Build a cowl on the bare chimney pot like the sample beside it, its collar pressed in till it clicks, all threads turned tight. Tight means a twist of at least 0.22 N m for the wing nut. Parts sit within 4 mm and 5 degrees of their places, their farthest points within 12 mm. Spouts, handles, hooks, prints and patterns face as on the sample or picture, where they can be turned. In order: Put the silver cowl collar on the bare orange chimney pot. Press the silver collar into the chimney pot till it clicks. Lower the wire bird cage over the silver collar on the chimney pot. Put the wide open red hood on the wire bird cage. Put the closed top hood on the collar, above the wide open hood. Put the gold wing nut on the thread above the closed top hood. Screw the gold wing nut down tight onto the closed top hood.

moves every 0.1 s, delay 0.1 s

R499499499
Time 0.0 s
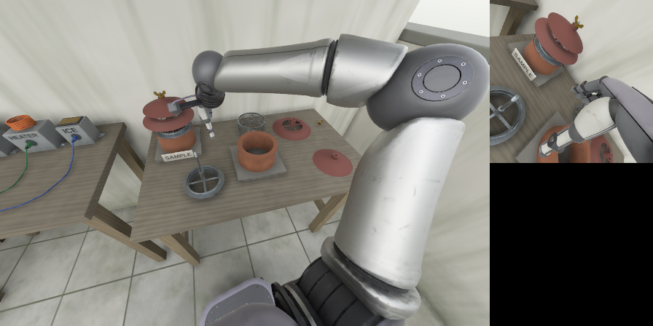C549 R470576352500600500459500591081t513490603i518589604m503590605r489590602e546524294

B501497500
B505490501
B510479502
B516468503
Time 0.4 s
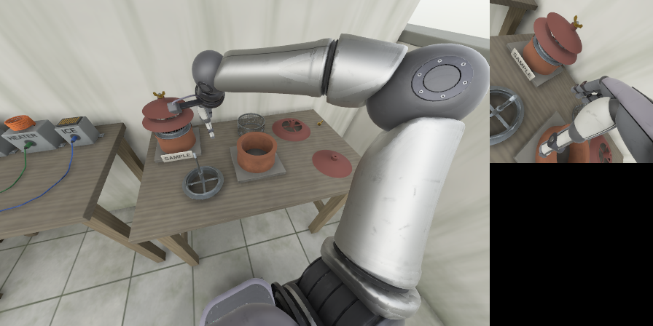C549 R470575352500600500459500591081t513490603i518589604m503590605r489590602e547524296

B520459504
R502501502 B524452505
B527447506
B529443506
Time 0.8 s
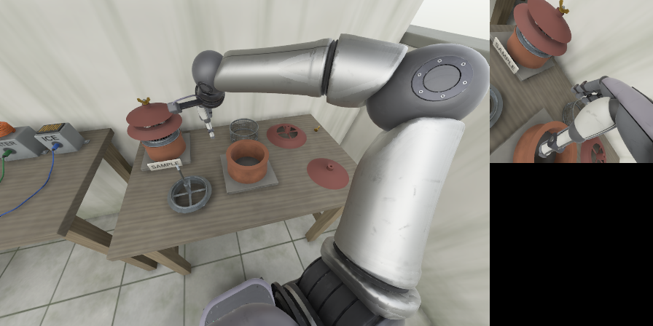C549 R470575352500600500459500591081t513490603i518589604m503590605r489590602e546524295

B529441506
B529440506
B528442505
B526446505
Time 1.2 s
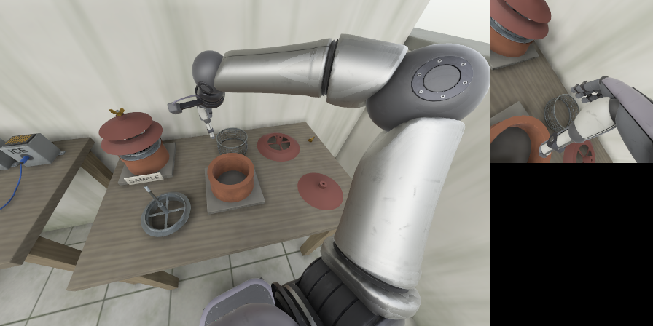C549 R470576352500600500459500591081t513490603i518589604m503590605r489590602e545524294

B524452505
B520459504
B516468503
B511478502
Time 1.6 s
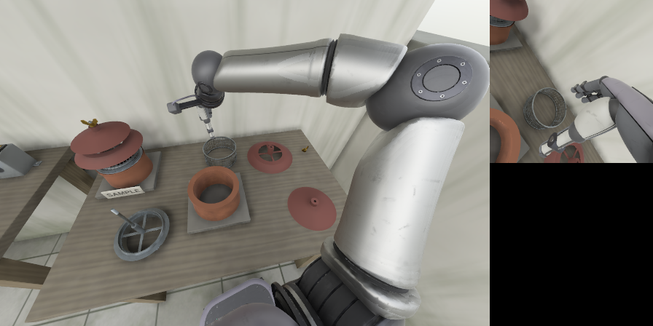C549 R469576352500600500459500591081t513490603i518589604m503590605r489590602e545524294

B506488501
hold
hold
hold
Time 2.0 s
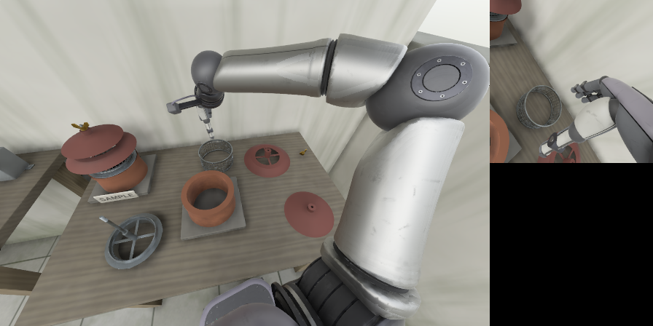C549 R469576352500600500459500591081t513490603i518589604m503590605r489590602e545524294

hold
hold
R491505495499496501500t500508501i500492501m500492500r500492500
R481510489499492503500t500512501i500488501m500488500r500488500
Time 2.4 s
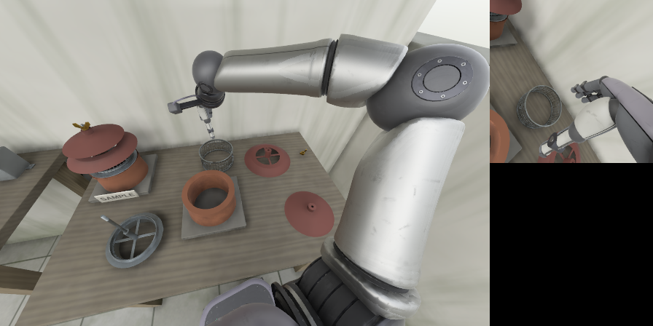C549 R469576352499600500459500591081t513491604i518587605m503588605r489588602e545524295

R470518483498486504500t500511501i500487501m500488500r500488500
R463523479497483506500t500512500i500489500m500488500r500489500
R459526476496481506500t500505500i500498500m500499500r500494500
R458528475495480506500t501522498i500489499m500494499r500495500e486517520
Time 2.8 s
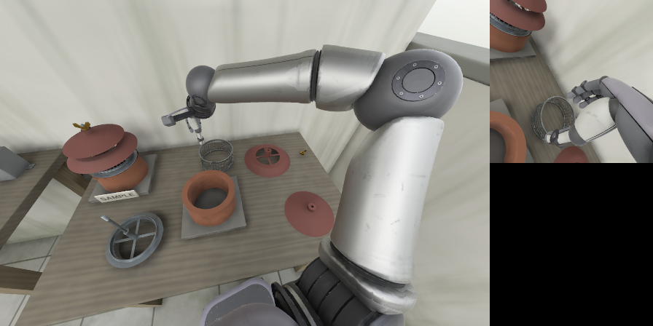C549 R458583345494600496443500582055t513505605i518573606m503574605r490574602e542527298

R458529474495480506500t500504500i500496500m500495500r500496500e485520521
R458529473495479506500t501519497i500489499m500492499e484522522
R459530471495479506500t500494500i500502500m500497500e481523521
R460530470494479506500
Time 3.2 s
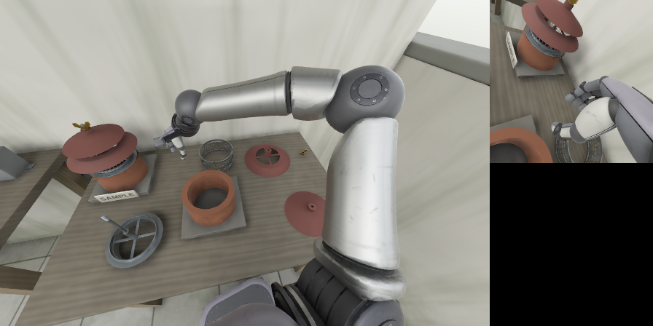C549 R444593336490599488424500566034t513520604i518565605m503568605r490570602e536534305

R461531470493480505500t499490501
R462531470493480505500
R463532470493480504500
R463532469493480504500
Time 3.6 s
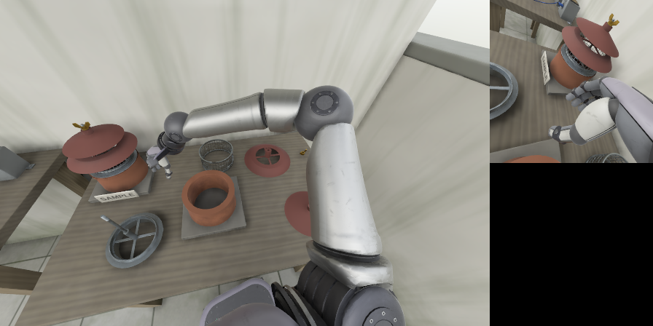C549 R431604325489597477411500545046t512510604i518569605m503568605r490570602e528544312

R464533469493480504500
R464533468493480503500
R466533469493480503500e467550509
R468532470493481502500
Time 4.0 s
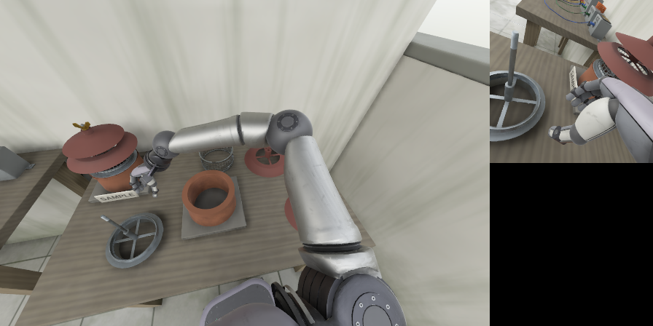C549 R419616314492594467403500523047t512510605i518569605m503568605r490570602e517558317

R472528474493483502500
R478522479495487501500
R486513487497492501500
hold
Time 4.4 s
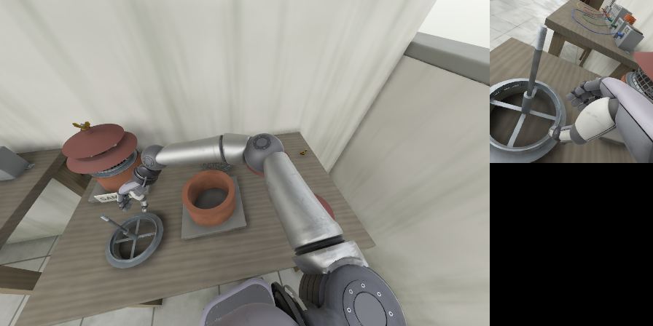C549 R411624307498591460400500506047t512510605i518569605m503568605r490570602e508571316

R498501497
hold
hold
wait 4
R499502492t500506500i500495500m500496500r500495500
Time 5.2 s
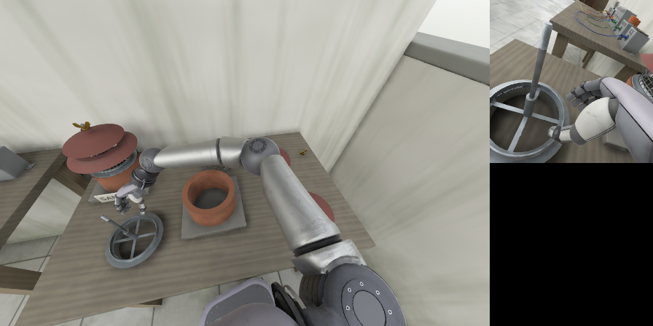C549 R410624306497591459400499505047t512510605i518569605m503568605r490570602e507571316

R499506484
R498510477i500495500m500495500r500495500
R498512474t500504500i500495500m500496500r500495500
R499513474500500499500t500504500i500495500m500496500r500495500
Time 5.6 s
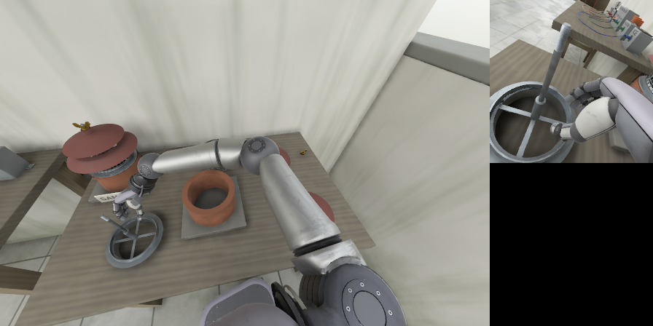C549 R410627300497591459400499505035t513516605i518563605m503563605r490564602e506571315

R499512476t500504500i500495500m500496500r500495500
R499509481t500504500i500495500m500496500r500495500
R499507485t500504500i500495500m500496500r500495500
Rt500504500i500495500m500496500r500495500
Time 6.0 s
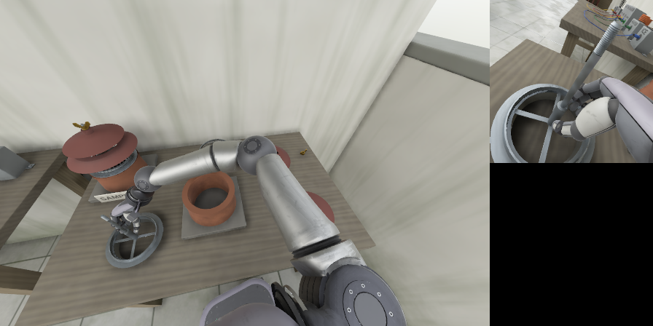C549 R409631293498591459400500505025t513520605i518557605m503558605r490558602e504569315

R500502495t500505500i500495500m500496500r500495500
Rt500505500i500495500m500496500r500495500
Rt500505500i500495500m500496500r500494500
Rt500505500i500495500m500496501r500494500
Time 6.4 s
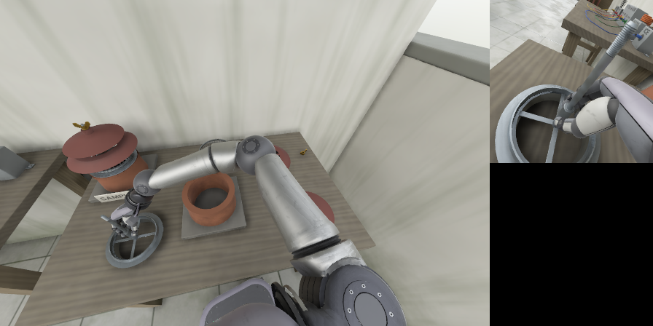C549 R409631292498591459400500505015t513525605i518551605m503554605r490551602e504569314

Rt500501500i500494500m500496501r500494500
Ri500499500m500495500r500494500
Rt500500499i500500499m500494499r500495500
Rt500503499i500497499m500499499
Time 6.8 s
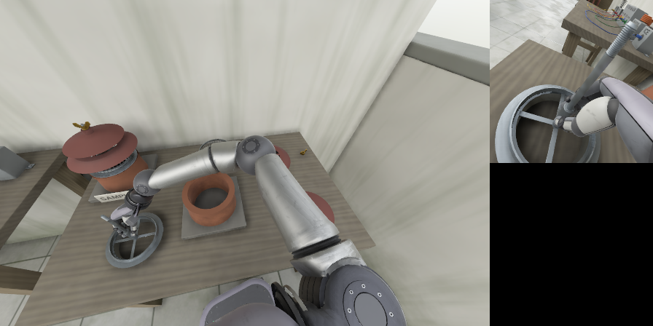C549 R409631292498591459400500505012t513525605i518550606m503549606r490544603e504569314

Rt501511497i500491498m500498499
Rt501517495i499488497m500497498
Rm500495498
R501495500
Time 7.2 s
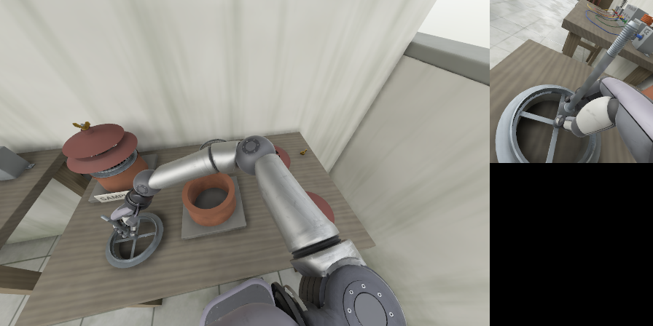C549 R409631292498591459400500505009t513527604i518548606m503549605r490543603e504569314

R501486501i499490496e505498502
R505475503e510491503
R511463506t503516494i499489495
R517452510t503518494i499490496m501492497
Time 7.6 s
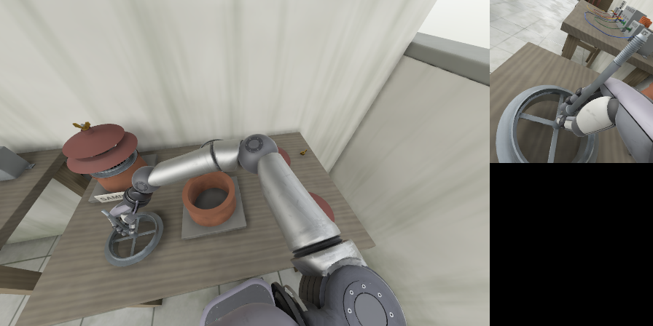C549 R411625293498591459400500505007t512528604i517546605m503550606r490543603e507567315

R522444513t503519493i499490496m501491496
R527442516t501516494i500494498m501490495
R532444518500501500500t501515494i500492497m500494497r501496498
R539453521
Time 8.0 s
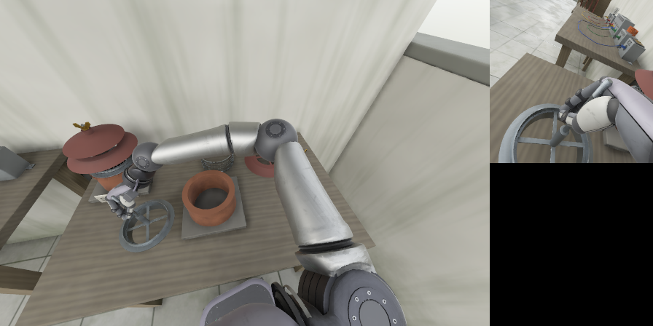C549 R419607299498591459400500506000t513536602i517543605m504542602r490542602e517558316

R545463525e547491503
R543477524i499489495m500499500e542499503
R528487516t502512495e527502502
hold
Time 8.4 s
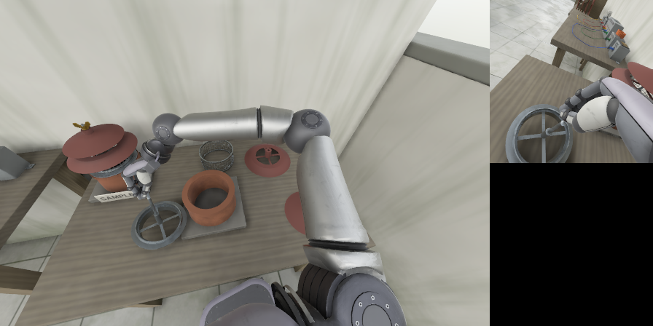C549 R433596307497591459400500506000t513537602i516544605m503543603r490540601e531555317

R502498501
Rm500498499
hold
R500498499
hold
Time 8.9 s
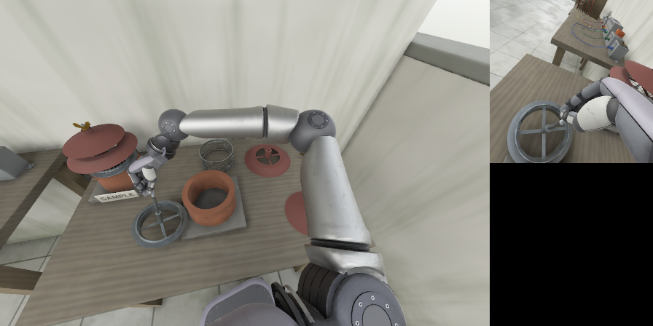C549 R434596307498591459400500506000t512537602i516544605m503543603r490540601e532555317

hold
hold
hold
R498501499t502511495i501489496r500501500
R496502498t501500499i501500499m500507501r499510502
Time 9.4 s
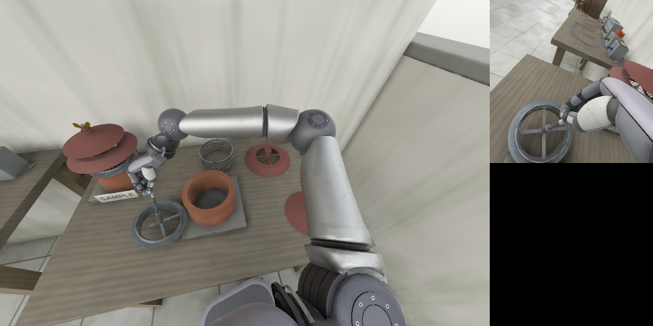C549 R434596307498591459400500506000t512537602i516544605m503543603r490540601e532555317

R492503497t500482502i501516501m499519502r499520502
R489504496t500473502i500520500m499523502r499527501
R487506495t500475502i500522500m501519501
R487508495
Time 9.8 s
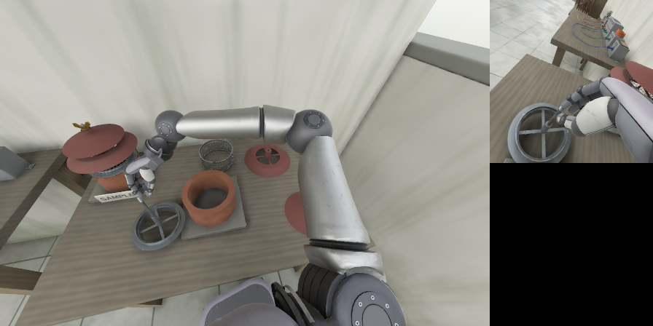C549 R431597306498591459400500506029t513519604i518559605m502562605r489562603e529555317

R487510495t500494500r500504499
R488513496
R490516496
R493520497500499500500
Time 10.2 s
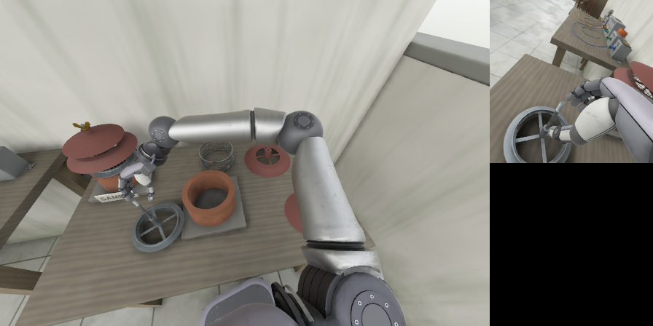C549 R427601305498591459400500506047t513510604i518569605m504569605r489569602e524557317

R495525499500495500500
R496531500500490500500
R496536502500486500500
R496538502500485501500e484536504
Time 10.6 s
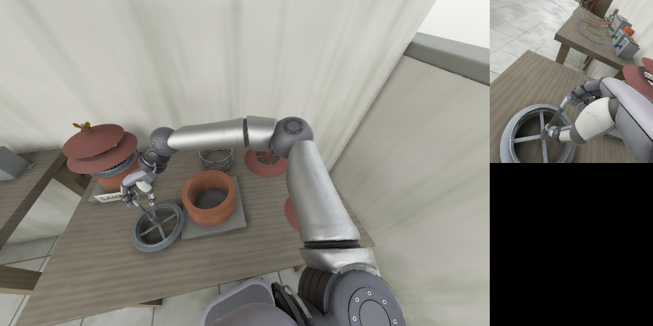C549 R425610305501591459400500499047t513509604i518569605m504569605r489569602e521563319

R497536502501485501500
R498530502501488500500
R499519500500492500500
hold
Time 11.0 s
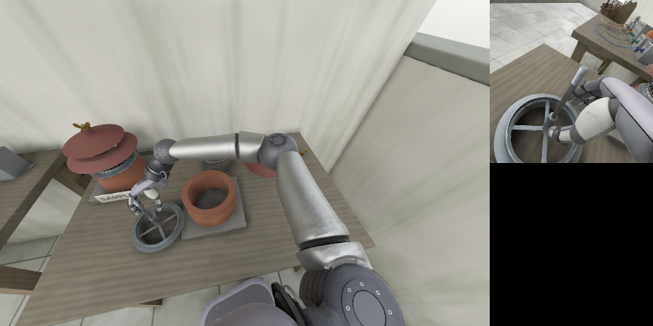C549 R424622306507591460402500483047t513509604i518569605m504569605r489569602e516573319

R500502499
hold
hold
R499506497t500505500i500496500m500496500r500496500
R499512494501500500500t500506500i500495500m500495500r500495500
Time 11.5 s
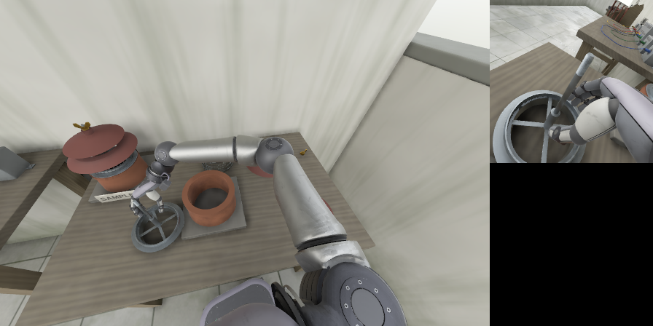C549 R424623306508591460402500481047t513510604i518569605m504569605r489569602e516574319

R499517491i500495500m500495500r500495500
R499518491t500504500i500495500m500495500r500495500
R500516493t500504500i500495500m500495500r500495500
R500514495t500504500i500495500m500495500r500495500
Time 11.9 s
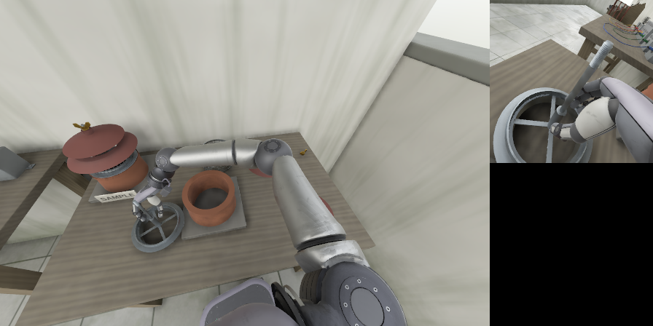C549 R424629304508591460402500481035t513516604i517563605m504563605r489563602e515576319

Rt500504500i500495500m500495500r500495500
R500504498t500504500i500496500m500495500r500495500
Rt500504500i500496500m500495500r500495500
Rt500504500i500495500m500495500r500495500
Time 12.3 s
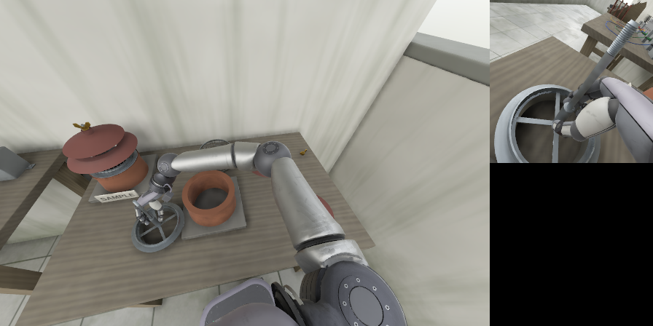C549 R424632303508591460402500481024t513520605i517557605m504556605r489556602e515577319

Rt500504500m500495500r500495500
Rt500505500i500495500m500495500r500495500
Rt500505500i500495500m500495500r500495500
Rt500505500i500495500m500495500r500495500
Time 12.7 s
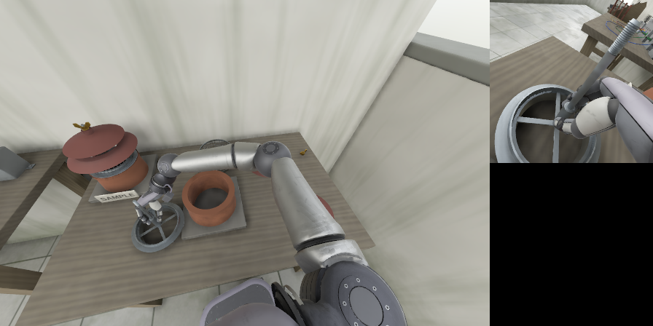C549 R424632303508592460402500481014t513525605i517551605m504551606r489550602e515577319

Rt499500500m499500500r500495500
Rt500508498i500497499m500498499
Rt501516494i500493497m500496497
Rt502519493i500492496m500495497
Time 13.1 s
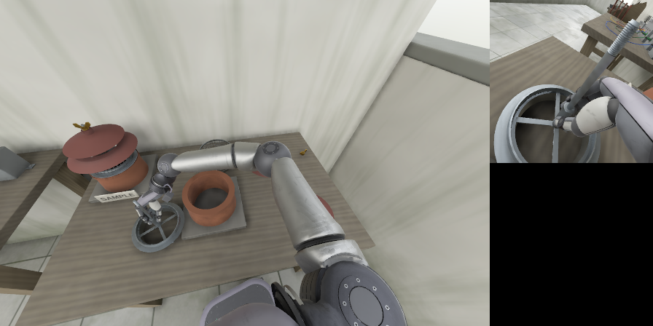C549 R424632303508592460402500481010t513527605i518549605m503549605r489545602e515577319

Rt501514495i499493497m500496498
Rt501512496m500495498
R499494499
R500487499
R499475499
